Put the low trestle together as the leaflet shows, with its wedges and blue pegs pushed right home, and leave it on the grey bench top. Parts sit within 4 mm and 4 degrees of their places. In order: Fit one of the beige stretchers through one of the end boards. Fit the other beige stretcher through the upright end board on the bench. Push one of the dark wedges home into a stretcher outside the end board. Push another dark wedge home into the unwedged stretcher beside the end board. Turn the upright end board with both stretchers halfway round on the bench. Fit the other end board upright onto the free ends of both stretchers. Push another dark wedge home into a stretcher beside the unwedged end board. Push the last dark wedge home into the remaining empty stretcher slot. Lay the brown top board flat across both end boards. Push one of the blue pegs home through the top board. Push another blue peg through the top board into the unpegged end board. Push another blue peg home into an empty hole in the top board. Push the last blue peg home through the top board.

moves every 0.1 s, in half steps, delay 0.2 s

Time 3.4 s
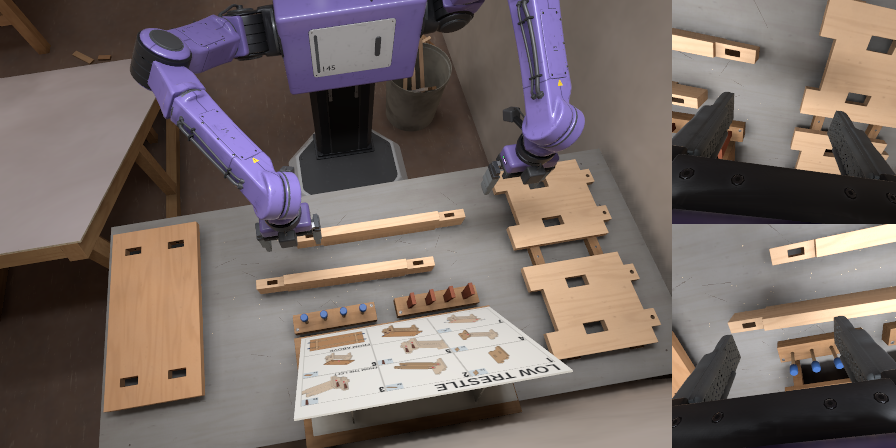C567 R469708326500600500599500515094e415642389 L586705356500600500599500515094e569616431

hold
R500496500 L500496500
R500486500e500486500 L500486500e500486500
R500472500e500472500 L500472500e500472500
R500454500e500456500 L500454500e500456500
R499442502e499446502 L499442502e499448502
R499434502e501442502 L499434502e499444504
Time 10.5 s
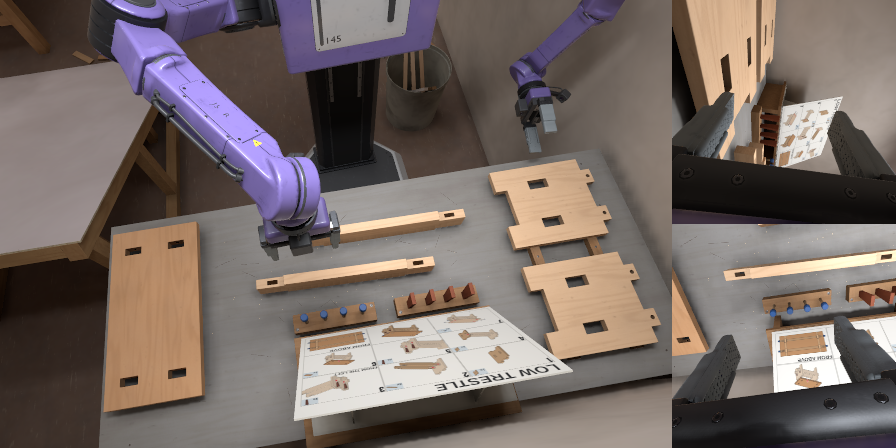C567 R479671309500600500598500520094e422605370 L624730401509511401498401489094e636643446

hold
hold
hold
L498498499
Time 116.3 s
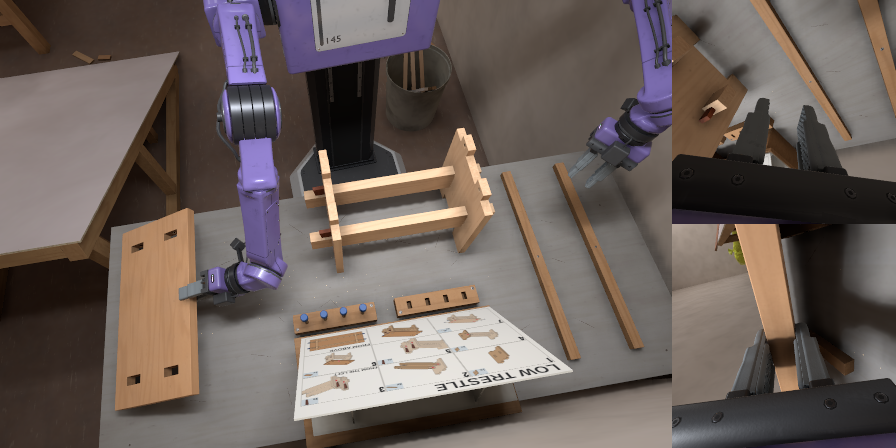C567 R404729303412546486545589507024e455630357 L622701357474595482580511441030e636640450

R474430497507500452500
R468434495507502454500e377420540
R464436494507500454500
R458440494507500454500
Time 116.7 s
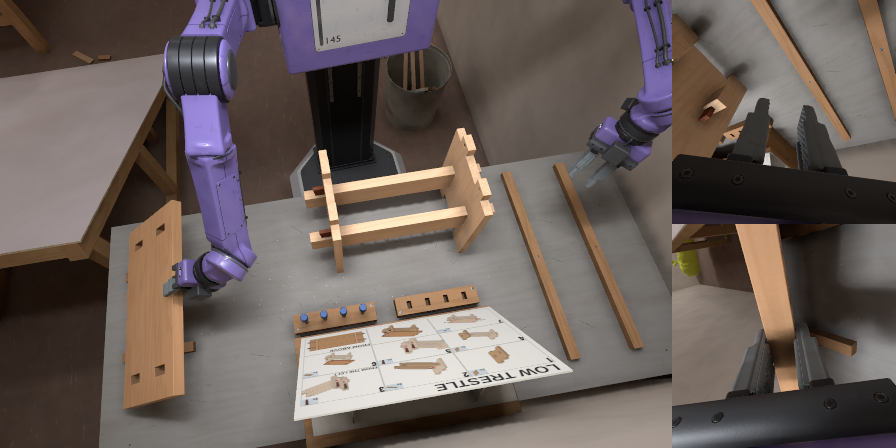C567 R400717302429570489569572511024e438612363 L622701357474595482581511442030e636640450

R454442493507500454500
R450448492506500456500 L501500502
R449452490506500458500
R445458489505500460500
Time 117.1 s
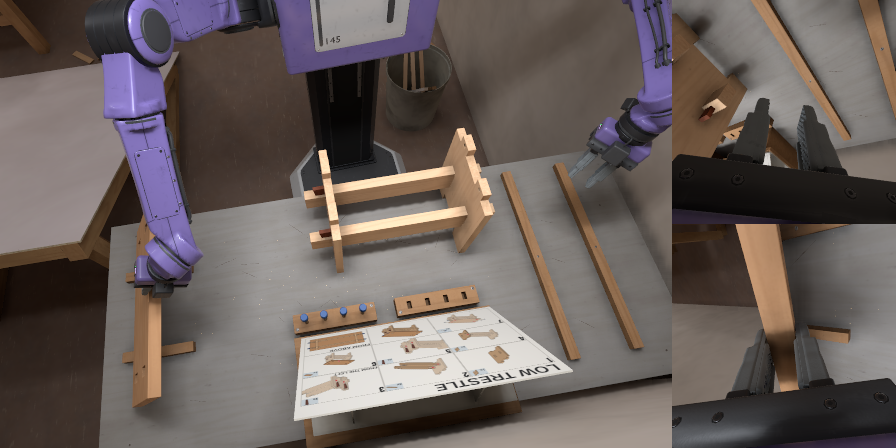C567 R393708301453588493587547515024e415607372 L622701357474595482581511442030e636640450

R445464489505502460500
R445474489503502459500
R446482491502502463500
R455490491500502469500
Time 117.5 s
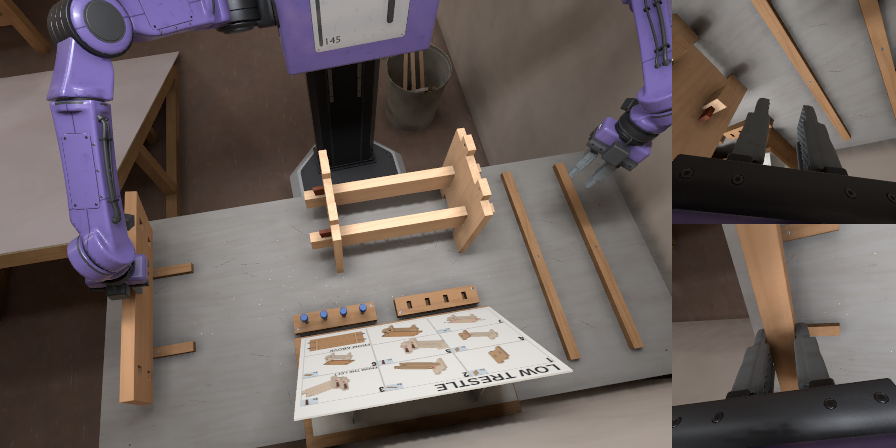C567 R385703300479598499596521517024e400614377 L622701357474595482581511442030e636640451

R464496494502502478500
R480502496499502487500
R490504499
R498502499498500499500
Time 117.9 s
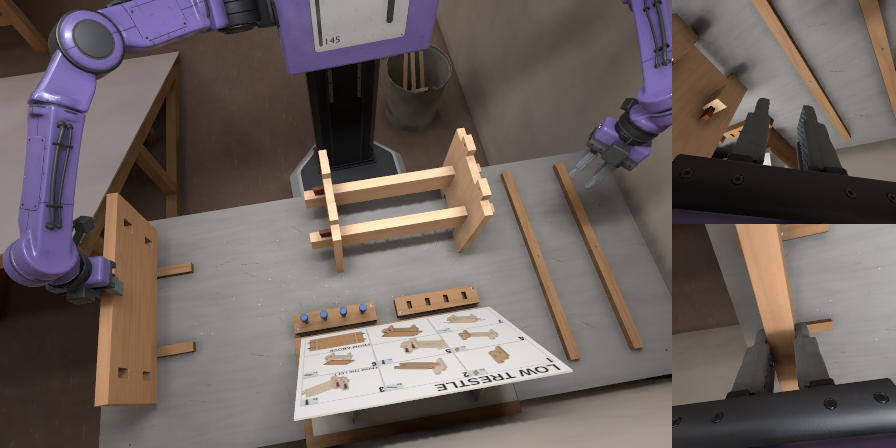C567 R377703298498600501599501516024e397622376 L622701357474595482581511442030e636640451

R501498504
hold
hold
hold
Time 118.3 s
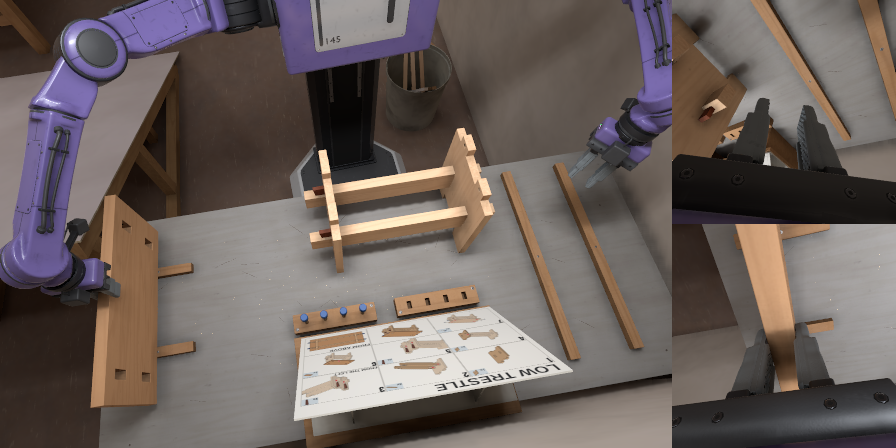C567 R376704298499600500599501516024e397623376 L622701357474595482581511442030e636640451

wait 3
L501500502
hold
hold
Re491512504
Re481522509
Re468532516 L501498502
Re461544520
Re464550519
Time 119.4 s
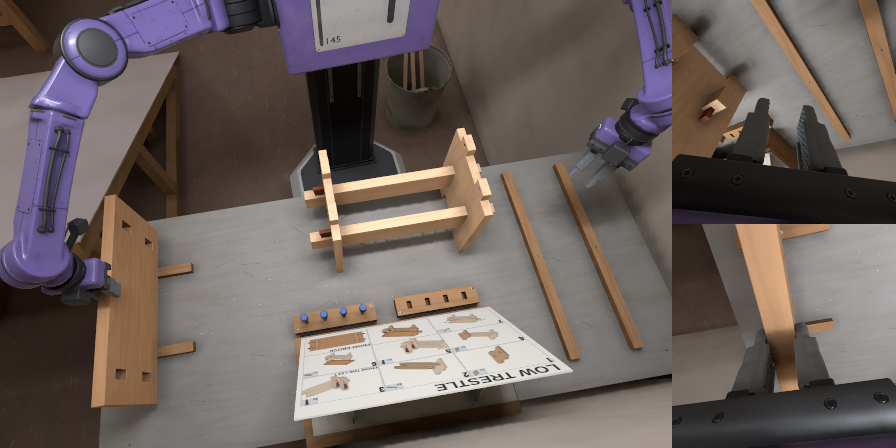C567 R376704298499600500599501516024e396624376 L622701357474595482581511442030e636640451

Re473540513
R500498500e478538511
Re478544511
Re483540508
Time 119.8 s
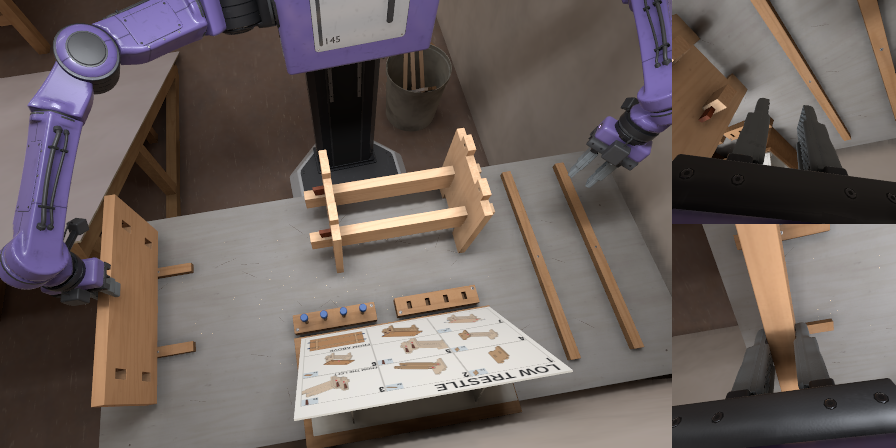C567 R376704298499600501599501516024e390631379 L622701357474595482581511442030e636640451

Re486538506
R500496500 Le501504502
hold
hold
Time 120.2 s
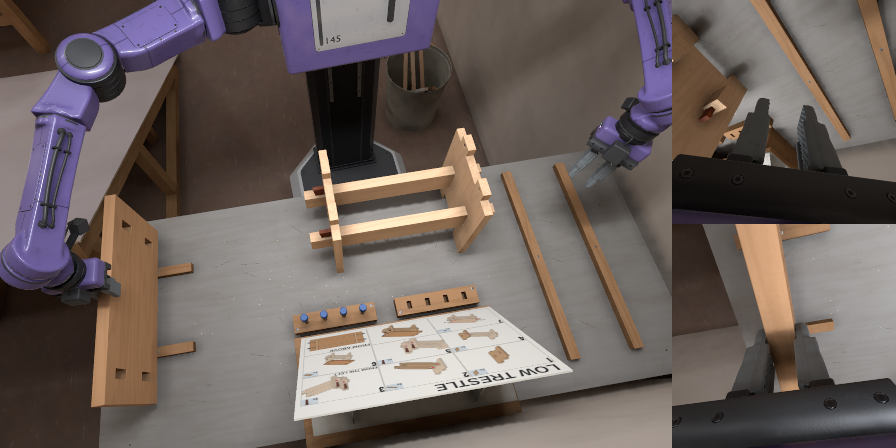C567 R376704298499600501599501516024e388637381 L622701357474595482581511442030e636640451

hold
hold
R502504501498500499522
hold
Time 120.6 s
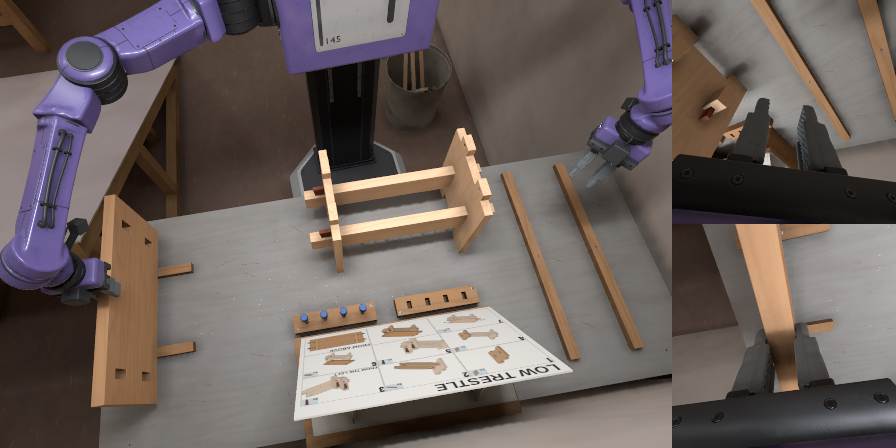C567 R376704298499600501599501516024e388638381 L623701357474595482581511442030e636641451

hold
hold
hold
R498508499
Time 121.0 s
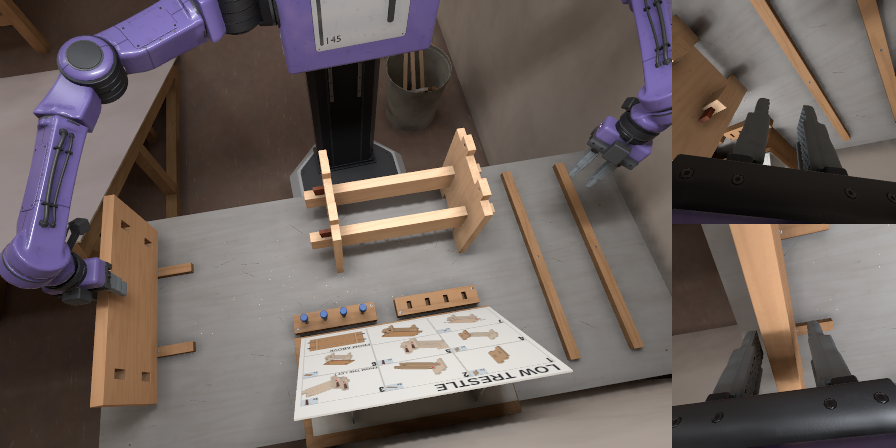C567 R376704298500600500599501516046e388638381 L623701357474595482581511442030e636641451

R500518500
R500528500
R500534500
R499530498
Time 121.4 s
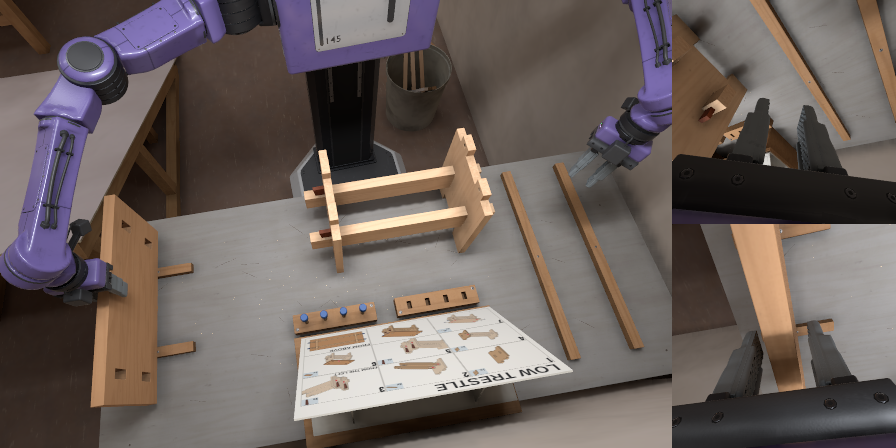C567 R376707298500600500599500516046e388639381 L623701357474595482581511442030e636641451

R500526500
R500516500
R500510500
hold
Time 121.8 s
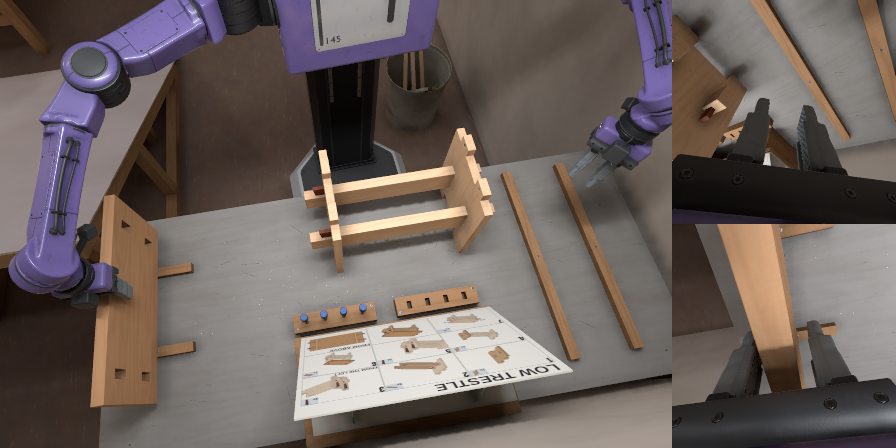C567 R376711298500600500599500516046e389640380 L623701357474595482581511442030e636641451

R500502500
hold
R500500500500500500460
R500500500500500500460
R500500500500500500460
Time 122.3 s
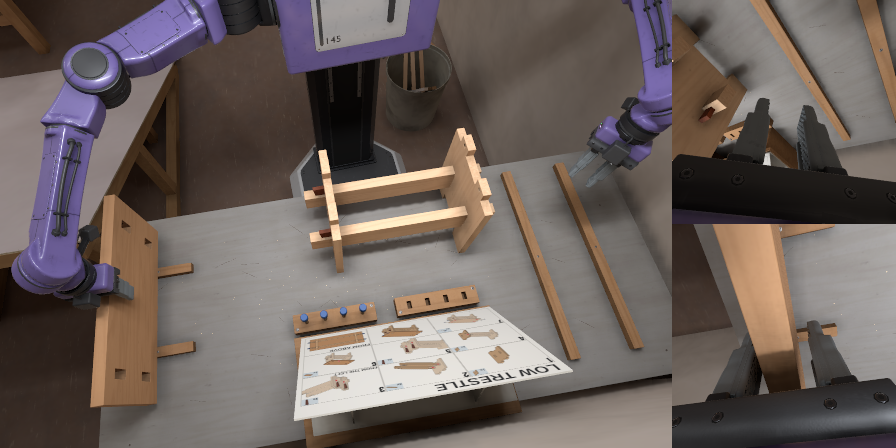C567 R376712298500600500599500516046e389640380 L623701357474595482581511442030e636641451

R500500500500500500490
R502492501500500500490
R504468501500500500490
R510440503501498502500e492484512
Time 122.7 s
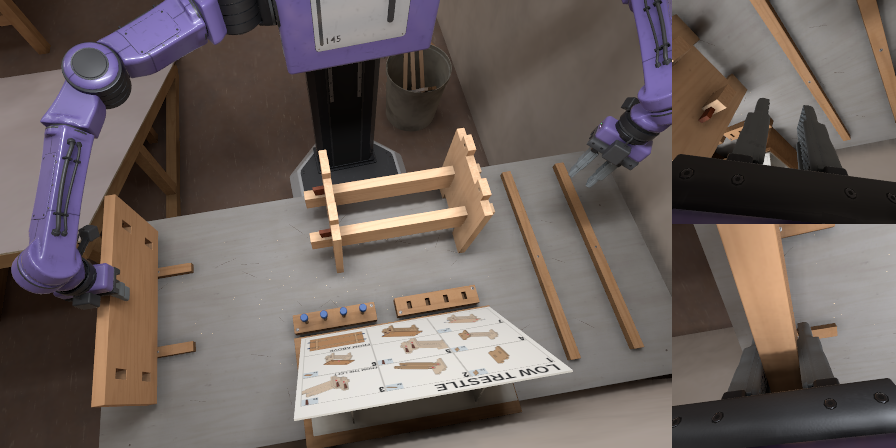C567 R376712298500600500599500516028e389640380 L623701357474595482581511442030e636641451

R526412505498494506500e484480520
R547400511495488511500 L503500505
R571392520493482519500
R592398528492476523500
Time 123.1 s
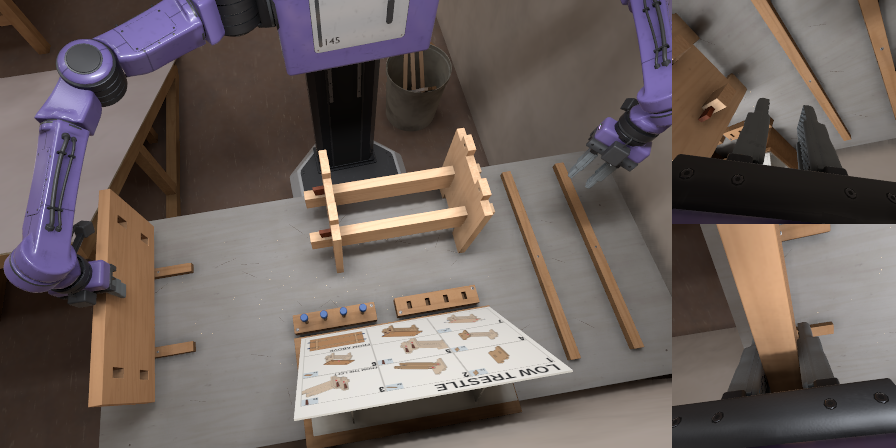C567 R379702299496600501598504518028e387638382 L622701357474595482581511442030e636641451

R604404536490474526500
R609412541488472528500
R611414548487472530500
R612414552485470531500
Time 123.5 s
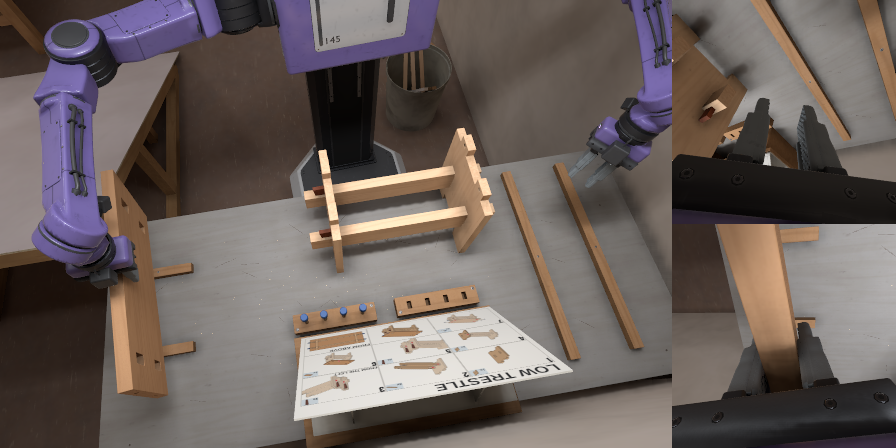C567 R394688304482598495593519531029e383633388 L622701357474595482581511442030e636641451

R611416556483470531500
R599426553484474529500
R566448537488482520500e502490501
R534470520e500498500
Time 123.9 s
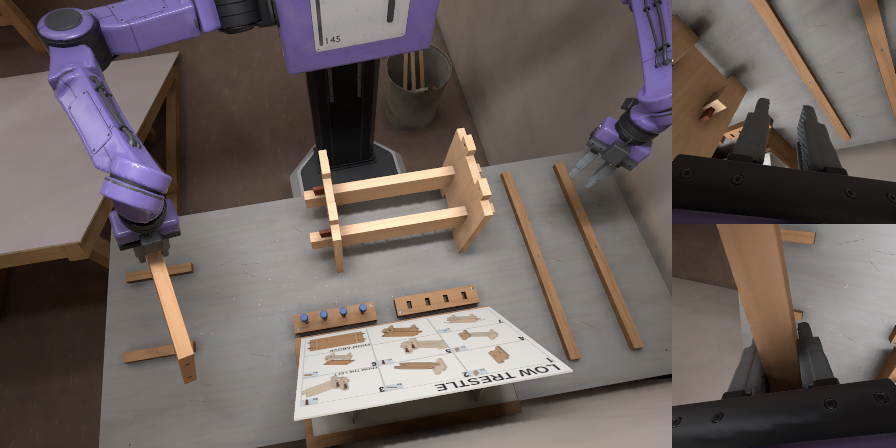C567 R412676312467593483583537543029e382630390 L622701357474595482581511442030e636641451

hold
hold
hold
hold
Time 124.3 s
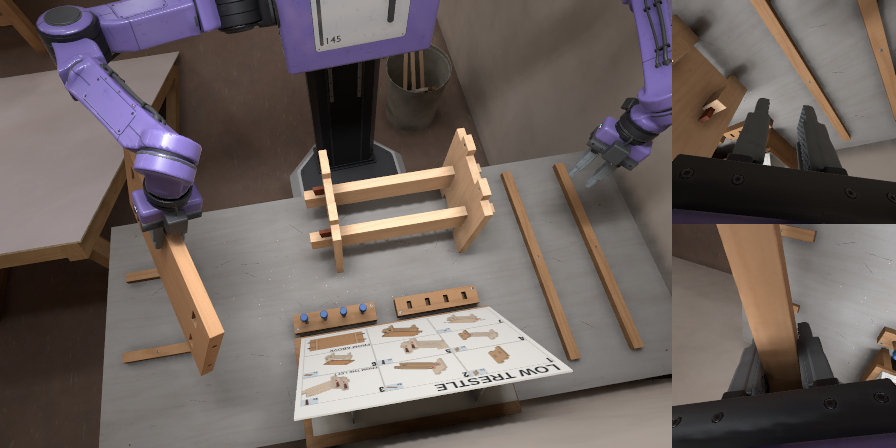C567 R416673314465591480580541545028e382630390 L622701357474595482581511442030e636641451

hold
R503488503
R505488504
R505488504497500503500
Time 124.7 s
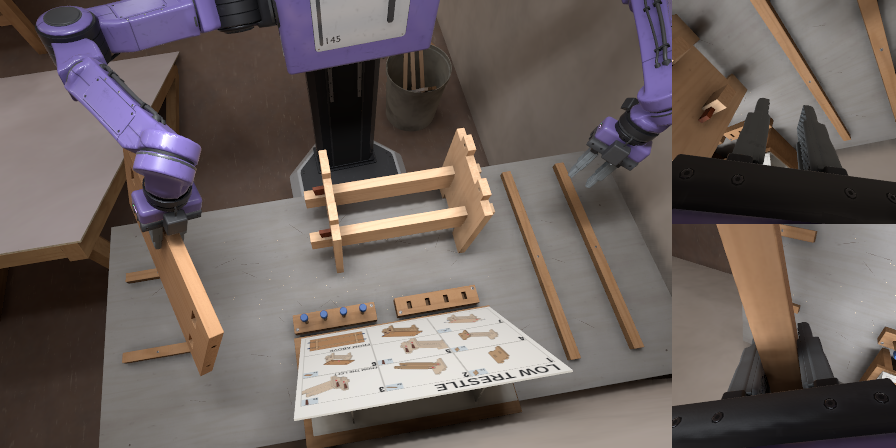C567 R416673315464591480579541545028e382630390 L622701357474595482581511442030e636641451

hold
hold
hold
hold
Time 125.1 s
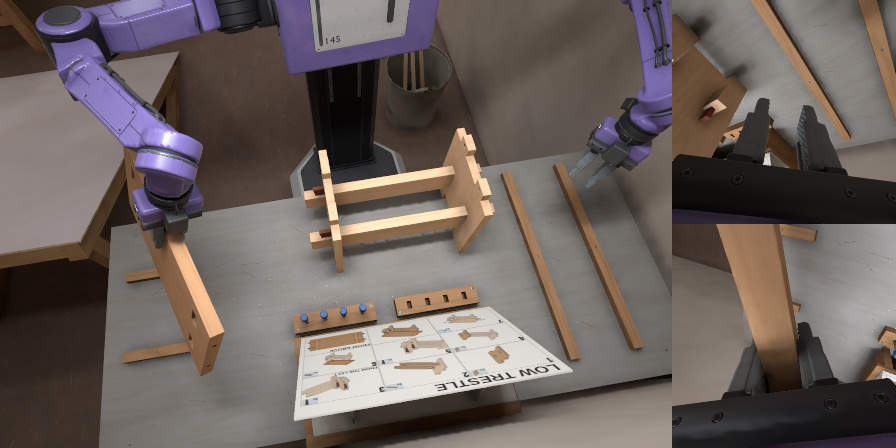C567 R417672315464591479579541545028e383629390 L622701357474595482581511442030e636641451

R501492502
R507488506496498505500
R535470524492490512500
R571450543485482523500
R600434559481474530500
R613430563477470531500
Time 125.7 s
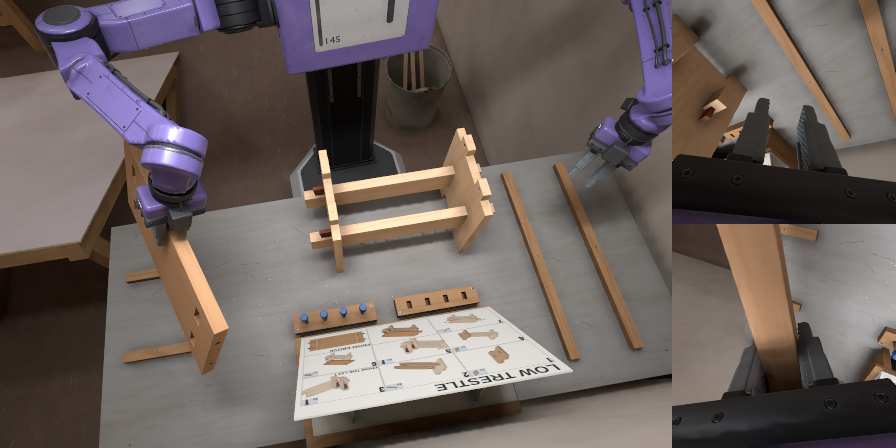C567 R421670317460589476575547546028e383628390 L622701357474595482581511442030e636641451

R619434558475468530500
R621444551473466530500e555432468
R624456539473464528500
R629466528472464527500
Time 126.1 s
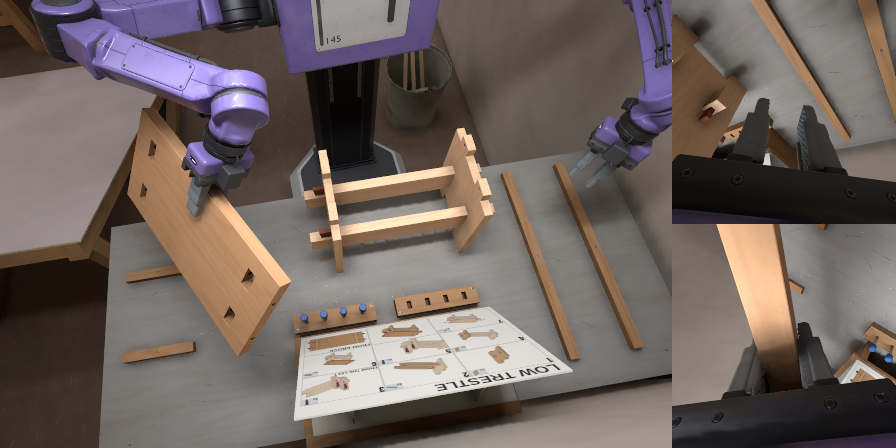C567 R440660326452577458558564551029e390617385 L623701357474595482581511442030e636641451

R634478519472462525500
R635486513470464525500e608450447
R635494509471462523500e610466448
R631502506469462520500e614478451
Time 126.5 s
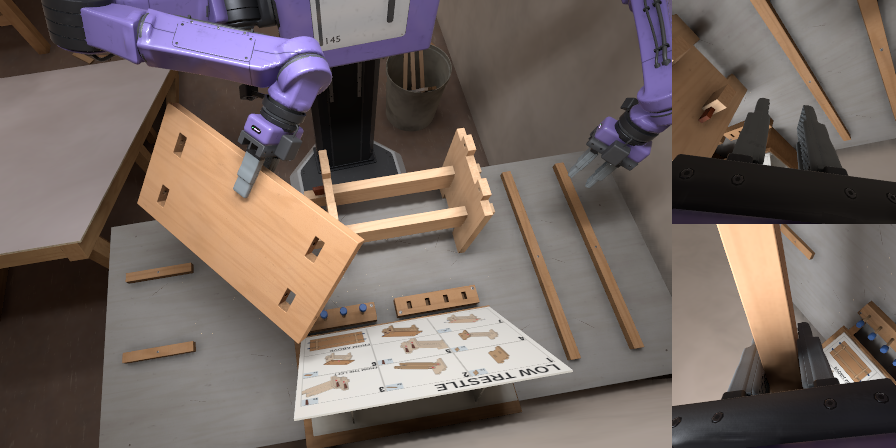C567 R461656330454562437537578550028e405607378 L622701357474595482581511442030e636641451

R628510503468462518500
R624516502467462515500
R625522500467462515500e612506463
R623526499465462513500
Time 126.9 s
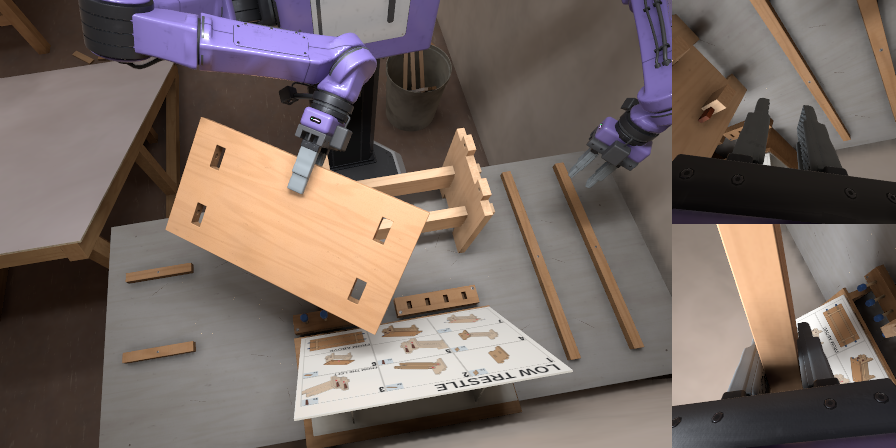C567 R480658330462549421521587544029e419605371 L622701357474595482581511442030e636641451

R621532497464464511500
R621536497462464508500e611536473
R619542498462464508500e608548477
R618546502460464508500e609554483
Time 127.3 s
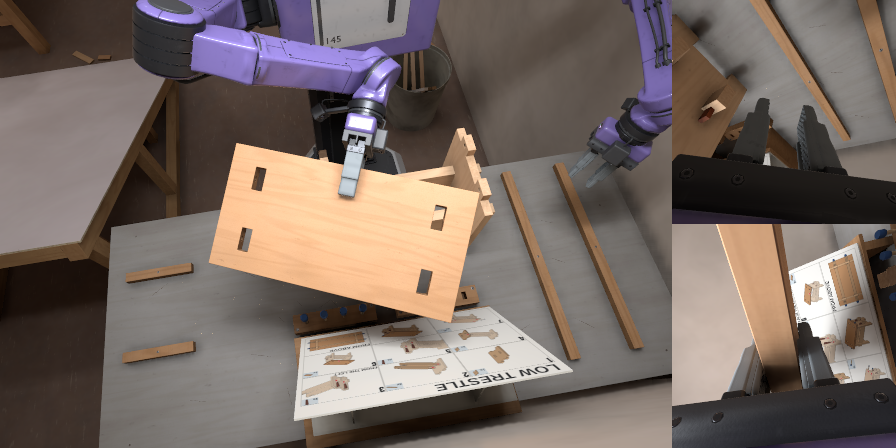C567 R503664329481529406506596529029e441609364 L623701357474595482581511442030e636641451

R612550507459466505500e608556491
R605554511458466501500
R592556513461470499500
R577556515463472498500
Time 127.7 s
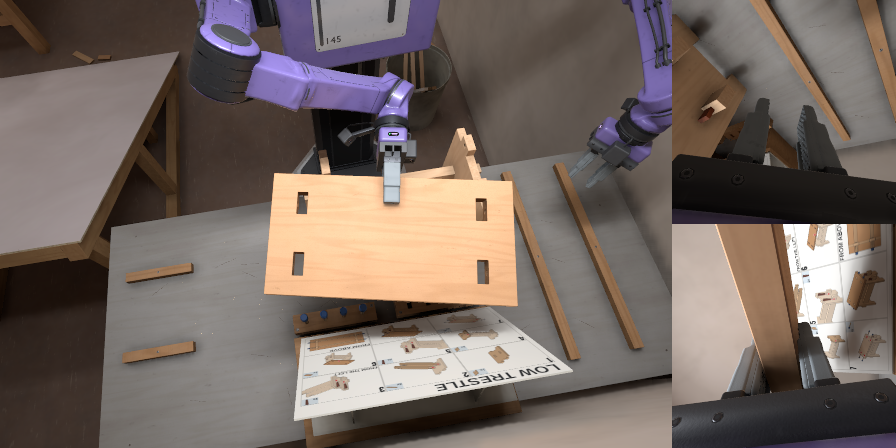C567 R522674329500510400500600510029e458618361 L623701357474595482581511442030e636641451

R557546512469480500500
R537532510475486499500
R517514505
hold
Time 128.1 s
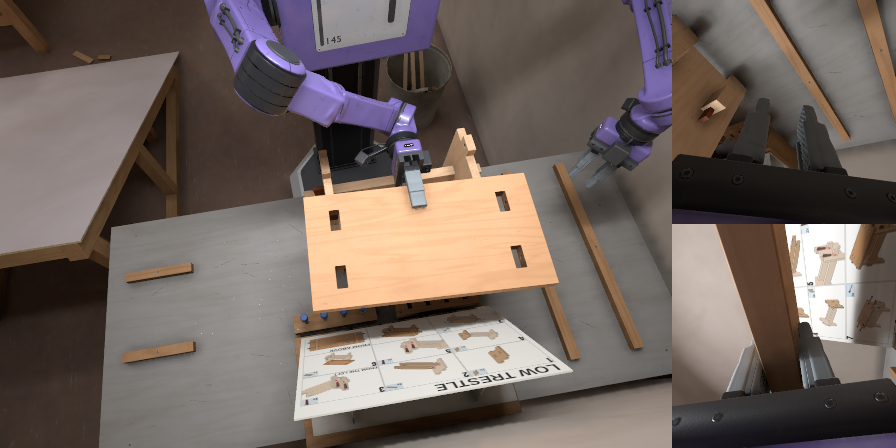C567 R533683331514494401500600494029e471626363 L623701357474595482581511442030e636641451

hold
hold
B496500500
B485500500
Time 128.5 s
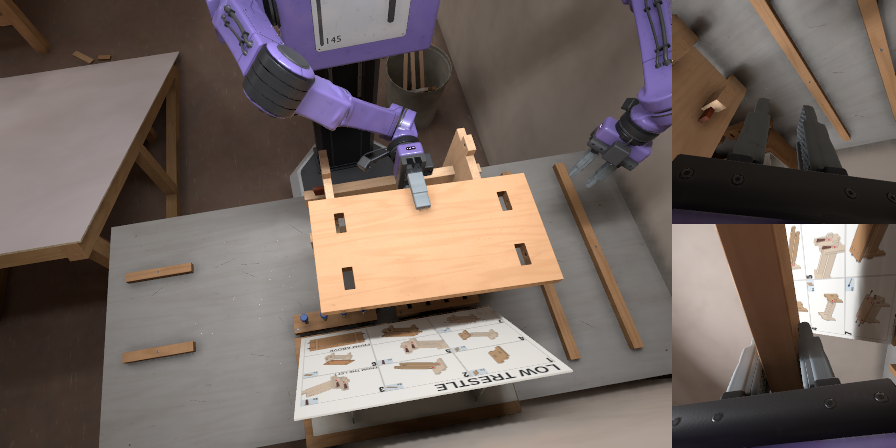C567 R534684331515493401500600492029e472627363 L623701357474595482581511442030e636641451

R501492504 B470500500
B455500497
B445501495
B440501495
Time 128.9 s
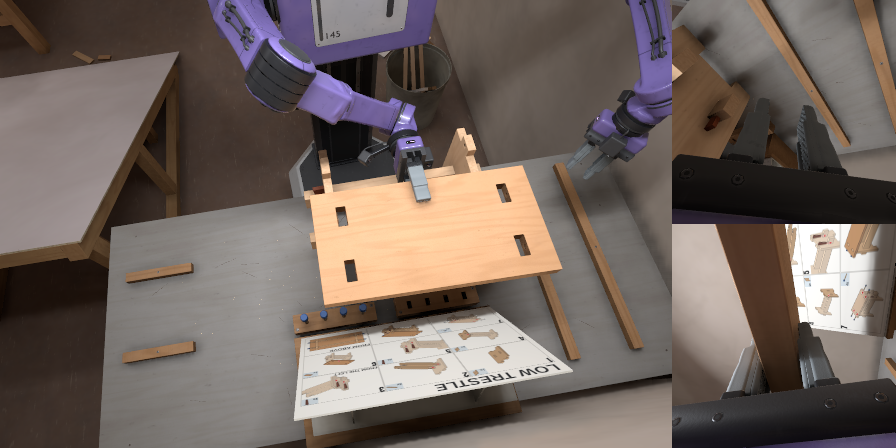C567 R534685340516493402500600493029e471627373 L622702368474595482581512443030e634641463

R495492503492498498500 B442501497
R499494496490498497500 B448501499
B460501499
B475501500
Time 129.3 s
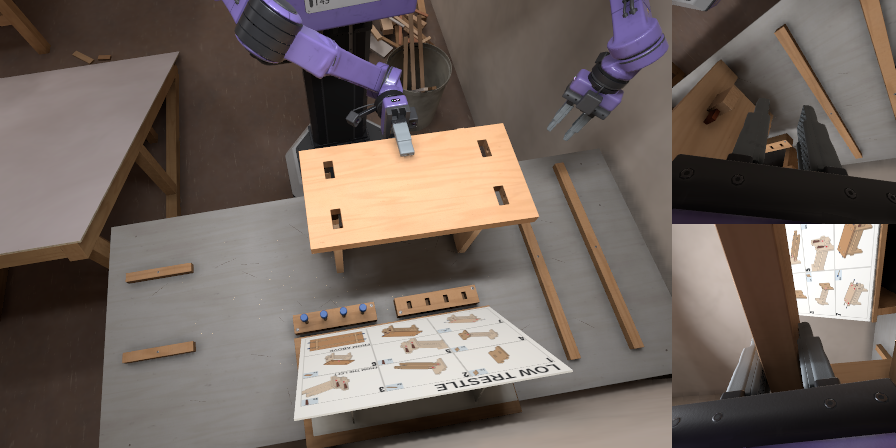C567 R527684365516492402501600492029e466627396 L616701391474595482581511442030e629641485

R500498494494502498500
hold
hold
hold
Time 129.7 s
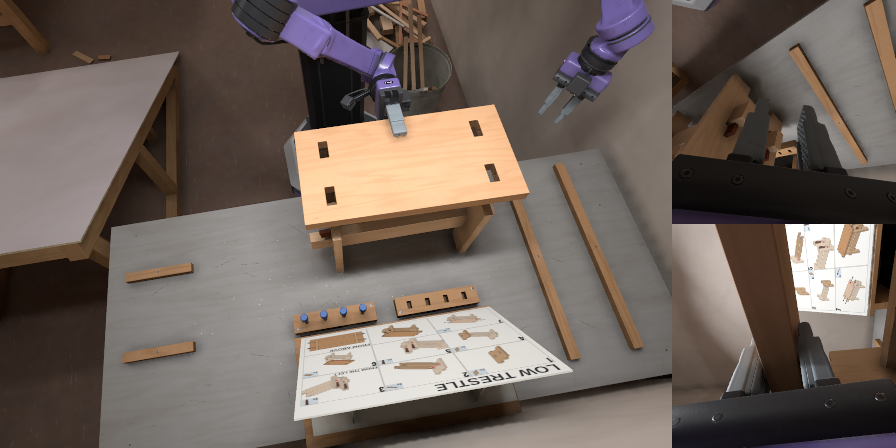C567 R525683371515490402501600490029e464628403 L614700397474595481581511442030e628641491

hold
hold
R499492502492500498500
hold
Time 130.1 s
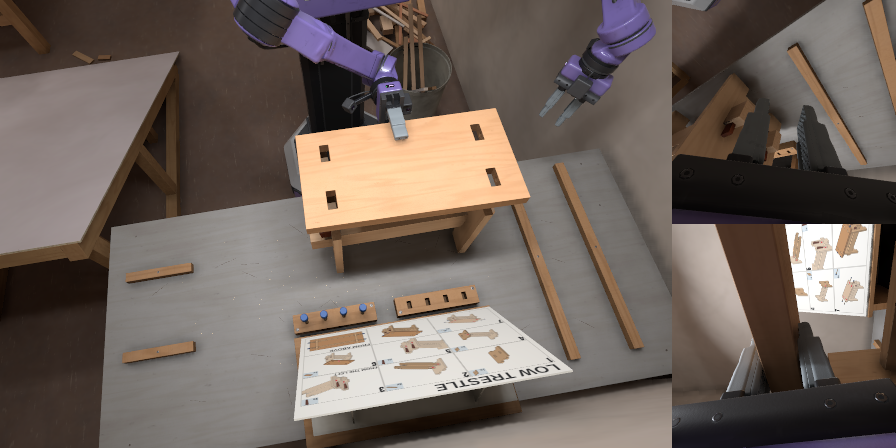C567 R526684371516490402501600491029e464628402 L615701397474595482581511442030e628641491

hold
hold
hold
R497500503498498499500 B500500500
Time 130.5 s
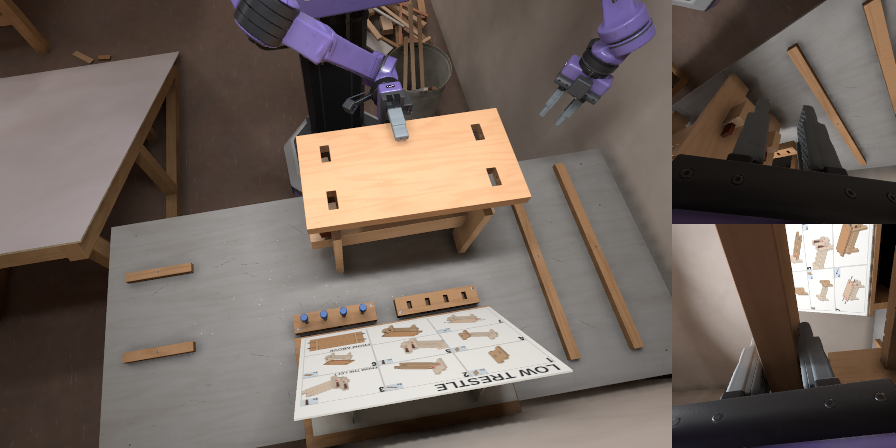C567 R526684370516490402502600490029e465628402 L615701397474595482581511442030e628641491

R493506502502498501500
R493510502502498501500
R493508502500500500500
R496504501
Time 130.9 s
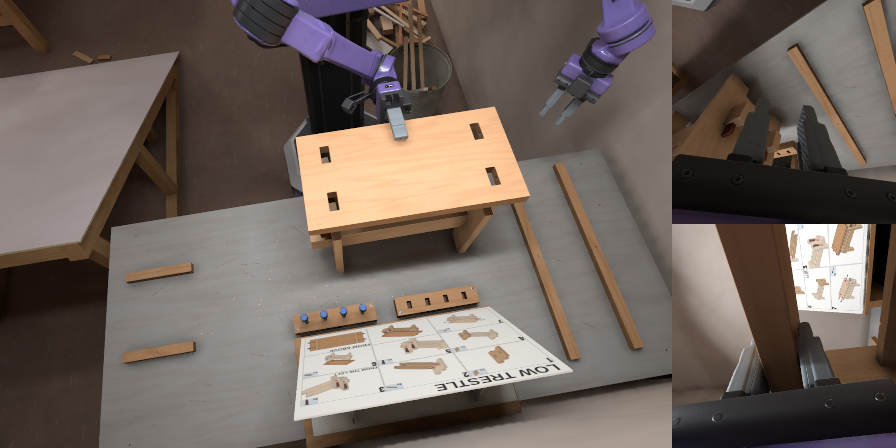C567 R526686371517494402501600494029e464627402 L615701397474595482581511442030e628641491

R498502501
hold
hold
hold
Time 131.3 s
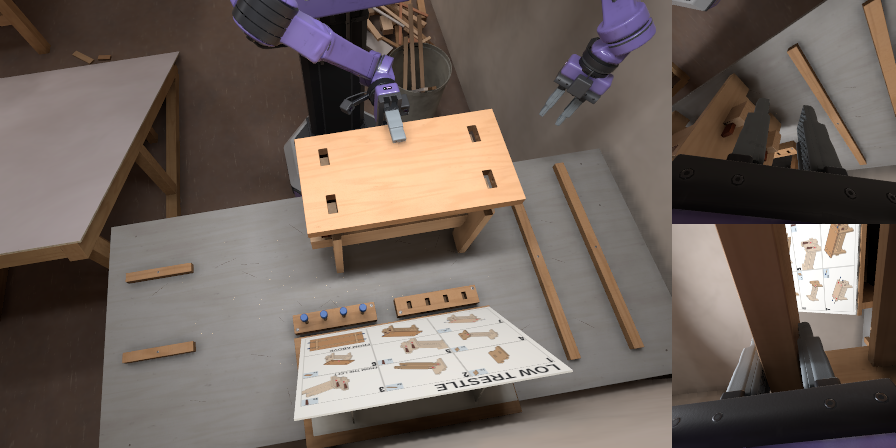C567 R525687371517495402501600495029e464628402 L615701397474595482581511442030e628641491

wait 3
R496492501
R494494500
hold
hold
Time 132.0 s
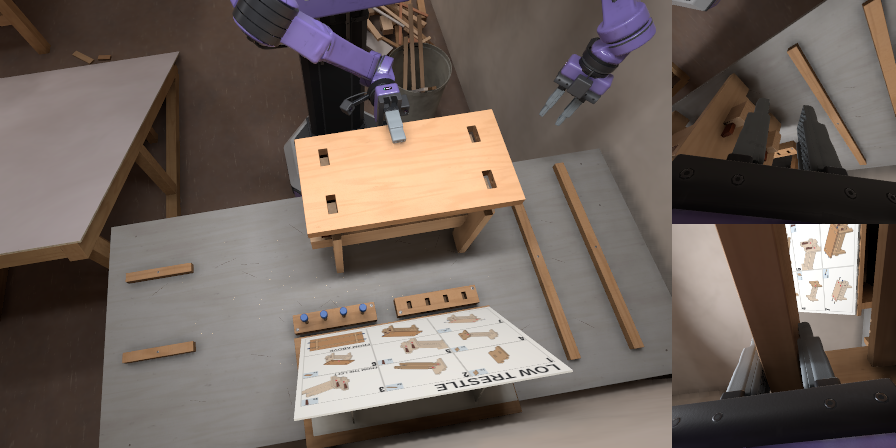C567 R525687371517495402501600495029e464628402 L615701397474595482581511442030e628641491

hold
R502494501
R502496499
R504498499
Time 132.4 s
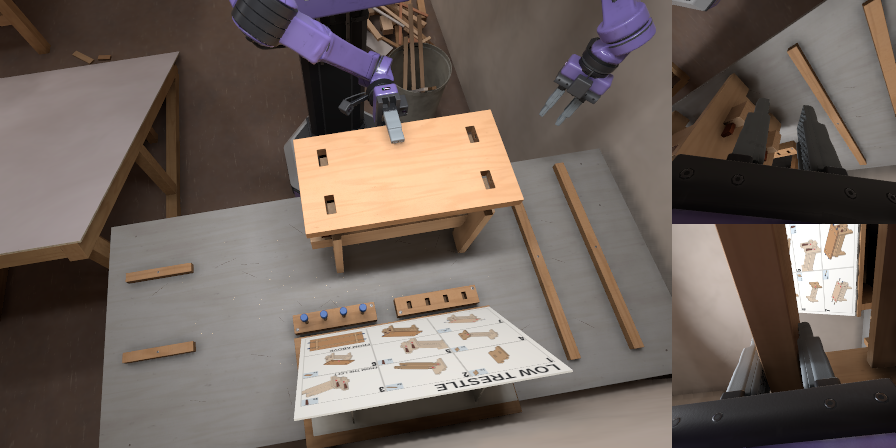C567 R525688371517495402501600495029e464628402 L615701397474595482581511442030e628641491

R502500499494500500500
R502504501
R500506500
R499510502
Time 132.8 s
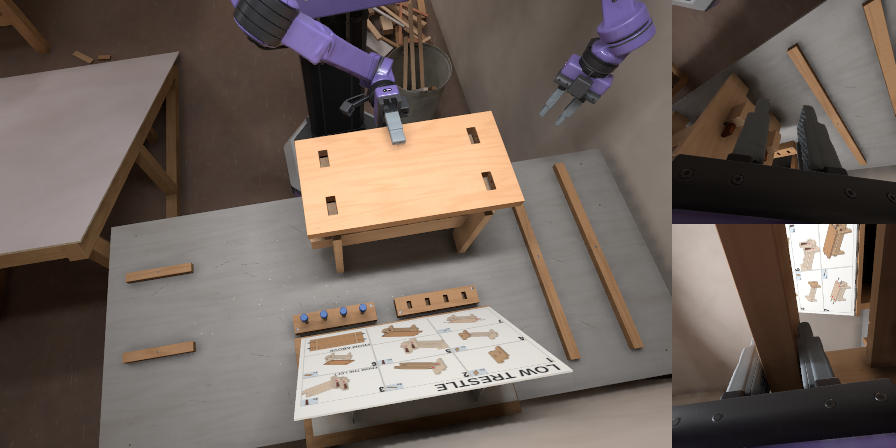C567 R525689370517495402500600495029e465629402 L615701397474595482581511442030e628641491

R499512502
R499516502
R500516500496500501500
R498514501
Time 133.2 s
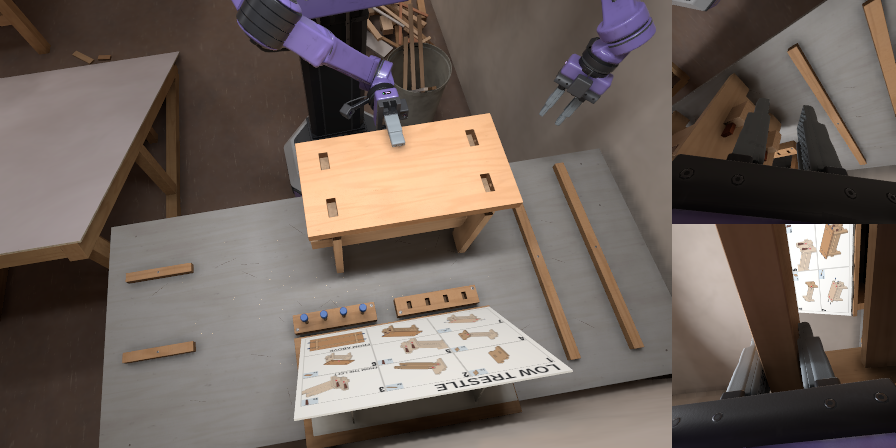C567 R525691370517495402501600495029e465630402 L615701397474595482581511442030e628641491

R498510501e501512498
R499506502e501512498
R500502500e501512498
R500500500e499506498
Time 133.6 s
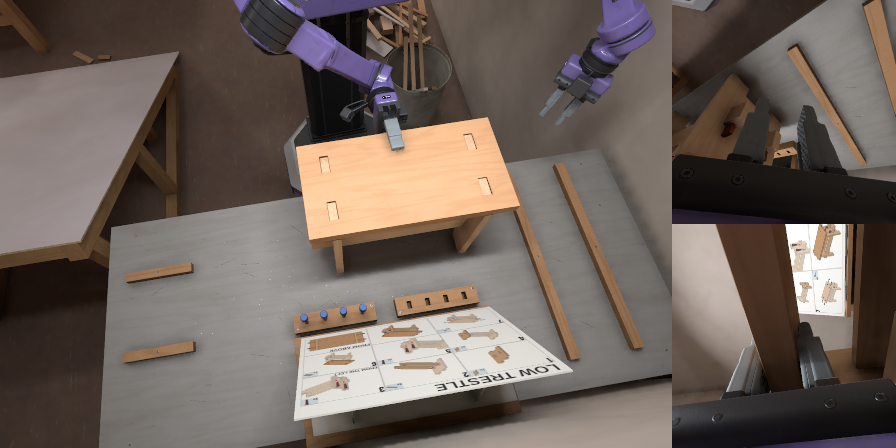C567 R525695370517496402500600496029e466633402 L615701397474595482581511442030e628641491

Re497506497
hold
hold
hold
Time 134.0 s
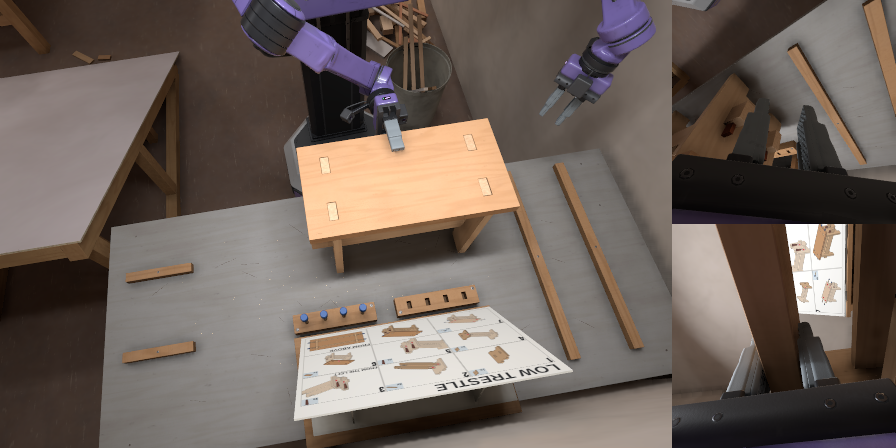C567 R525695370517495402501600495029e466634402 L615701397474595482581511442030e628641491

R498500501500500500527 L472484482501504498503
L444470463499508498500
R498502501 L414454443499514496500
R497502503500498500500 L402450435500516494500
